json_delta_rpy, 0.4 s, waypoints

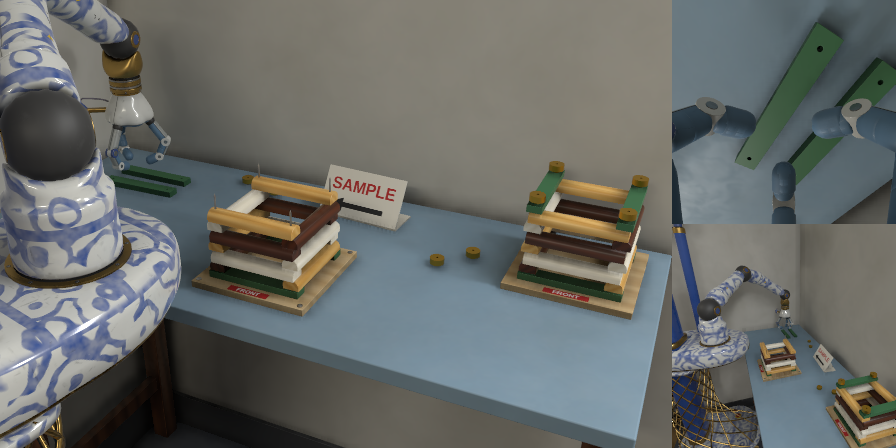R 465 381 853, -1 -1 -100, 97 24 -2, 43, tips 0 -30 132, 26 15 133, -25 15 133. Base. Camera -430 -826 1463, 70 55 -46, 61 -79 0

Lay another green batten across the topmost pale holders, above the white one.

{"arm": {"position": {"x": 2.7, "y": 7.7, "z": -19.8}, "rotation": {"roll": 0.8, "pitch": -0.4, "yaw": -0.1}, "thumb": {"thumb_x": 0.0, "thumb_y": -0.7, "thumb_z": 0.2}, "index": {"index_x": -0.3, "index_y": -0.3, "index_z": 0.1}, "middle": {"middle_x": 0.2, "middle_y": -0.3, "middle_z": 0.1}}, "base": {"forward": 0.0, "left": 0.2, "turn_left": 0.0}}
